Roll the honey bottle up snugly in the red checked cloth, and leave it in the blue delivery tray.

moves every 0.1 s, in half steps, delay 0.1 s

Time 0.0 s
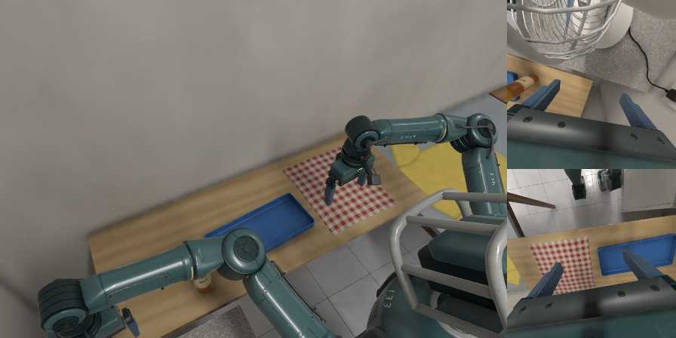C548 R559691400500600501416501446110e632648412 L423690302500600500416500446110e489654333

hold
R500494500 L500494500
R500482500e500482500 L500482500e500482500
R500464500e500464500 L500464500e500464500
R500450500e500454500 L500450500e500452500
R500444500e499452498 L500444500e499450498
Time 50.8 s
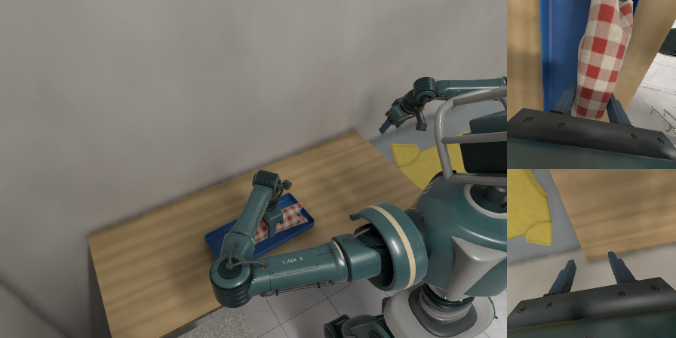C548 R617707488484594531411500455060e698648452 L504738401500600500552500414051e486673329

L483536521
L483526529
L483524529
L488520524
L491516515
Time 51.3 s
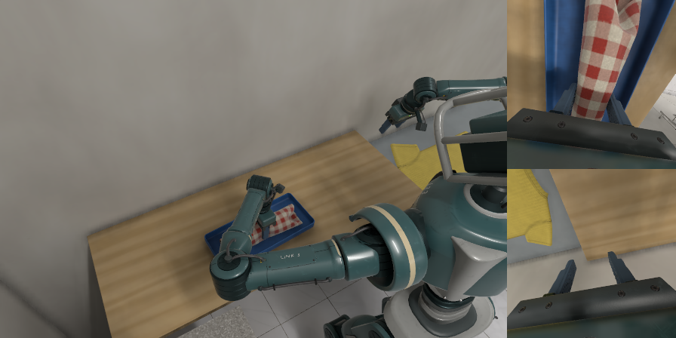C548 R617707488484594531411500455060e698648452 L499747407500600500552500414051e485678335

L495508505
L499506502
hold
L500506500
hold
hold
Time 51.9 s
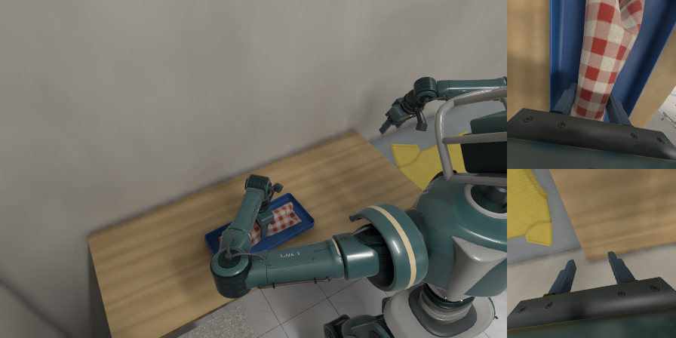C548 R617707488484594531411500455060e698648452 L499747408500600500552500414051e485678336

hold
hold
L499508498500500500518
hold
hold
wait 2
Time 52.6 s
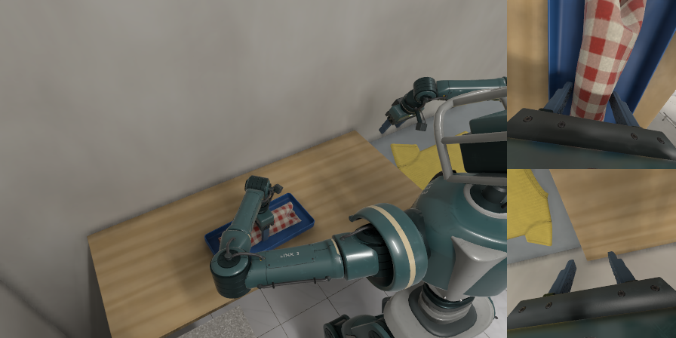C548 R617707488484594531411500455060e698648452 L499748408500600500552500414069e485678336

L500488500
L500470500
L500444500
L500424500500500500509
L501408496
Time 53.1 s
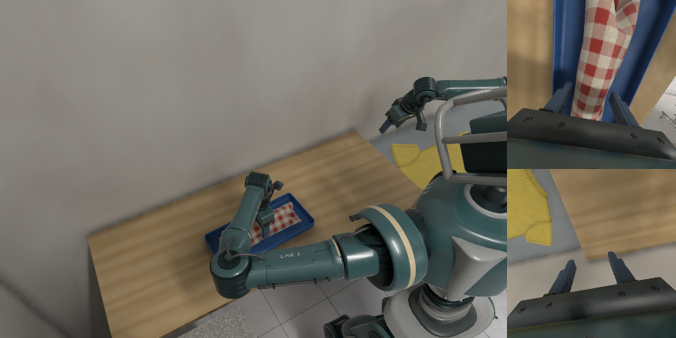C548 R617707488484594531411500455060e698648452 L499740408500600500552500414069e485676334

L504404491500500500519
L507404486
L508412481498500501508
L508428483
L507450488
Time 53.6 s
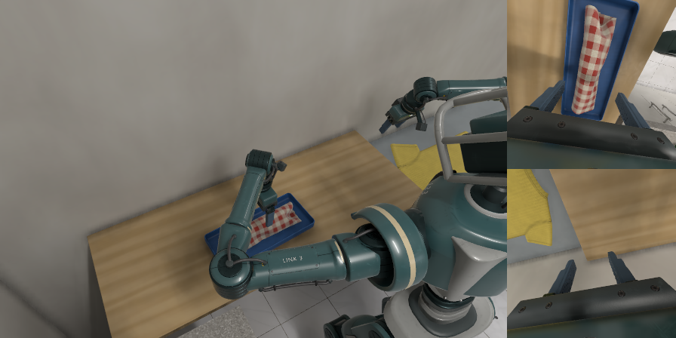C548 R617707488484594531411500455060e698648452 L500716405500600500552500414095e485671332

L505472495
hold
hold
hold
hold
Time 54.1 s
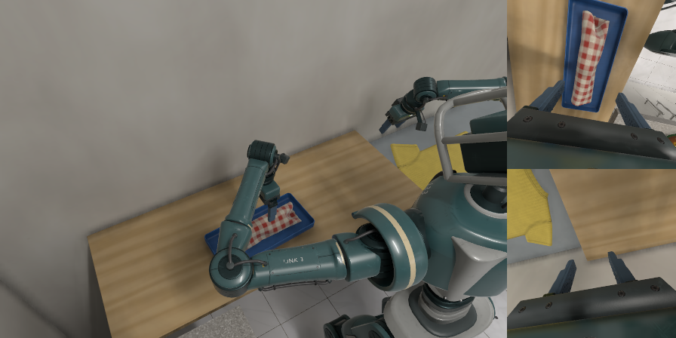C548 R617707488484594531411500455060e698648452 L501711404500600500552500414095e485671332

hold
hold
hold
hold
hold
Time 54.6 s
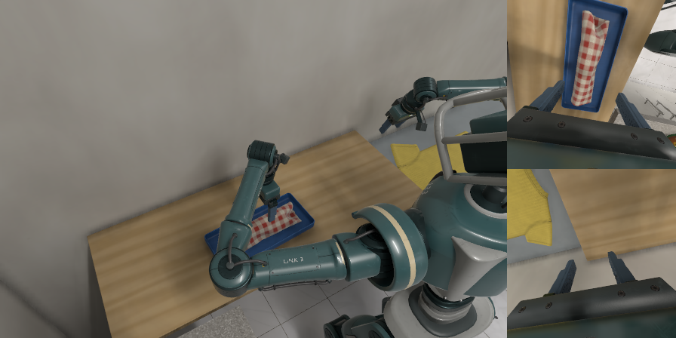C548 R617707488484594531411500455060e698648452 L501711404501600500552500414095e485671332

hold
hold
hold
hold
hold
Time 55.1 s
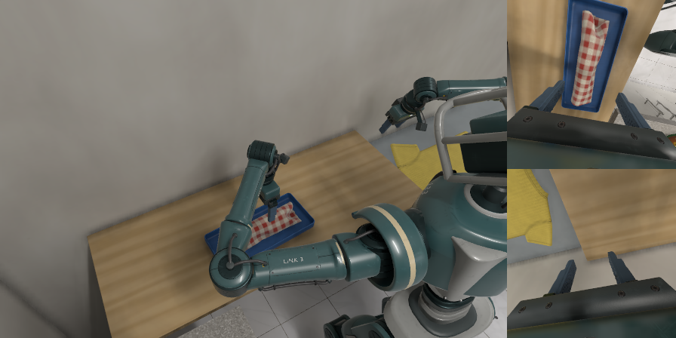C548 R617707488484594531411500455060e698648452 L501711404501600500552500414095e485671332

done
